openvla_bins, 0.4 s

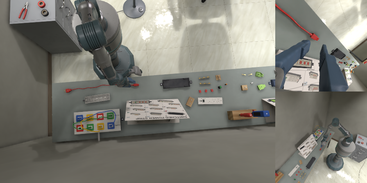R -33 -72 1221, 50 6 86, 74 -55 -39, 33. Base. Camera 1307, 1 -14 -99

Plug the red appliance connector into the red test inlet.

120 135 128 176 150 204 93 128 128 128
